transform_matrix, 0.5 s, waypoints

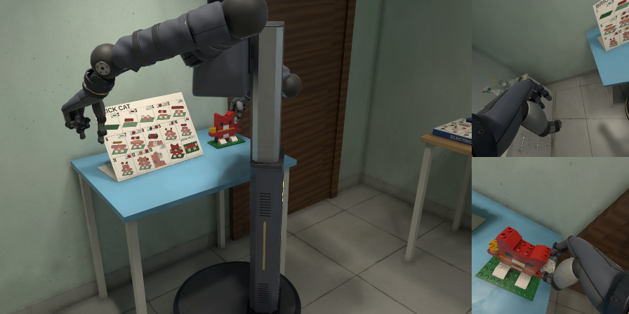R 90 -568 106, 15 13 -98, 67 -74 1, 23, tips 15 27 124, 24 65 125, 6 66 125, -10 43 56, -22 42 51. L 291 449 373, 0 0 -100, -94 34 0, 31, tips 15 -15 124, 15 -78 125, 6 -43 74, -10 -40 66, -21 -40 59. Base. Camera -213 1351 722, 14 -91 -39, -99 -15 -1
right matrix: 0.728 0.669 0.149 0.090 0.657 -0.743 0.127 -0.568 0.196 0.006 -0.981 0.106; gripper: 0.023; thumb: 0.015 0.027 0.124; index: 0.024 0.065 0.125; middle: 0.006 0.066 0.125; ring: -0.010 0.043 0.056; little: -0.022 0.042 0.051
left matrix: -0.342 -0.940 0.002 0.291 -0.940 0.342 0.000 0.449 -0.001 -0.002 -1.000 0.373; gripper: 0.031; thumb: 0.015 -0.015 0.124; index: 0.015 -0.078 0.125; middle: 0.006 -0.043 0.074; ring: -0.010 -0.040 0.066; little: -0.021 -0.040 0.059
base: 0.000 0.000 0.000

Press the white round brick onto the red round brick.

right matrix: 0.736 0.662 0.144 0.091 0.648 -0.750 0.133 -0.566 0.196 -0.004 -0.981 0.090; gripper: 0.008; thumb: 0.020 0.062 0.109; index: 0.021 0.046 0.119; middle: 0.005 0.049 0.118
